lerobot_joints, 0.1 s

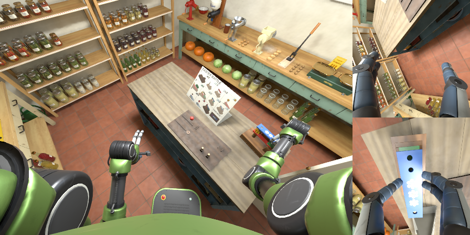R joints 43 18 81 -8 -61 -167, 485 -616 184, 0 2 -100, -57 82 2, 38, tips 0 -26 145, 12 29 146, -12 29 146. L joints 0 -29 140 0 -107 0, 370 220 271, 69 0 -72, -72 0 -69, 126, tips 0 75 145, 12 -74 147, -12 -74 147. Torso joints 815. Base. Camera 102 2 987, 54 3 -84, 6 -100 0
{"right_j1.pos": 43.3, "right_j2.pos": 18.5, "right_j3.pos": 80.6, "right_j4.pos": -7.7, "right_j5.pos": -60.8, "right_j6.pos": -166.5, "right_grip.pos": 30, "right_thumb_x.pos": 0.0, "right_thumb_y.pos": -26.3, "right_thumb_z.pos": 145.0, "right_index_x.pos": 11.5, "right_index_y.pos": 29.0, "right_index_z.pos": 146.4, "right_middle_x.pos": -11.5, "right_middle_y.pos": 28.9, "right_middle_z.pos": 146.1, "left_j1.pos": 0.0, "left_j2.pos": -28.9, "left_j3.pos": 140.3, "left_j4.pos": -0.1, "left_j5.pos": -107.4, "left_j6.pos": 0.0, "left_grip.pos": 100, "left_thumb_x.pos": 0.0, "left_thumb_y.pos": 75.2, "left_thumb_z.pos": 145.4, "left_index_x.pos": 11.5, "left_index_y.pos": -74.0, "left_index_z.pos": 146.6, "left_middle_x.pos": -11.5, "left_middle_y.pos": -74.0, "left_middle_z.pos": 146.6, "t1.pos": 815.1, "forward.pos": 0.0, "left.pos": 0.0, "turn_left.pos": 0.0}

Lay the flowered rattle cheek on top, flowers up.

{"right_j1.pos": 43.2, "right_j2.pos": 18.1, "right_j3.pos": 80.1, "right_j4.pos": -8.2, "right_j5.pos": -59.8, "right_j6.pos": -166.3, "right_grip.pos": 19, "right_thumb_x.pos": 0.0, "right_thumb_y.pos": -8.0, "right_thumb_z.pos": 138.8, "right_index_x.pos": 11.5, "right_index_y.pos": 11.7, "right_index_z.pos": 141.7, "right_middle_x.pos": -11.5, "right_middle_y.pos": 12.6, "right_middle_z.pos": 141.5, "left_j1.pos": 0.0, "left_j2.pos": -28.9, "left_j3.pos": 140.3, "left_j4.pos": -0.1, "left_j5.pos": -107.4, "left_j6.pos": 0.0, "left_grip.pos": 100, "left_thumb_x.pos": 0.0, "left_thumb_y.pos": 75.2, "left_thumb_z.pos": 145.4, "left_index_x.pos": 11.5, "left_index_y.pos": -74.1, "left_index_z.pos": 146.5, "left_middle_x.pos": -11.5, "left_middle_y.pos": -74.1, "left_middle_z.pos": 146.5, "t1.pos": 815.2, "forward.pos": 0.0, "left.pos": 0.0, "turn_left.pos": 0.0}
